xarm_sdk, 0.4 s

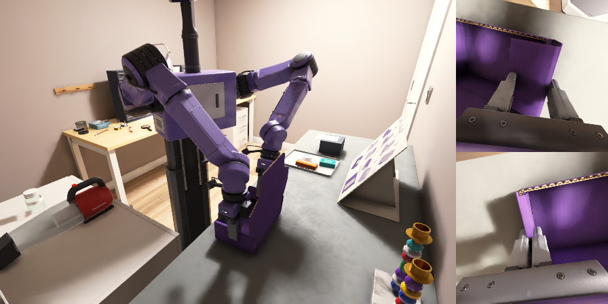R 532 -145 51, 1 -1 -100, -40 91 -1, 9. L 447 44 70, 13 -29 -95, -39 87 -31, 52. Base. Camera 945 -444 535, -76 51 -41, 57 82 -2
right.set_servo_cartesian([531.7, -145.3, 51.3, -179.5, 0.3, -156.2])
right.set_gripper_position(83)
left.set_servo_cartesian([447.1, 43.7, 70.2, -161.8, 0.1, -156.0])
left.set_gripper_position(471)
base.move(0.0, 0.0, 0.0)

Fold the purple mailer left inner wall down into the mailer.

right.set_servo_cartesian([532.1, -145.8, 49.4, -179.5, 0.3, -156.1])
right.set_gripper_position(58)
left.set_servo_cartesian([452.0, 31.1, 47.5, -172.8, 0.3, -156.1])
left.set_gripper_position(432)
base.move(0.1, 0.0, 0.0)
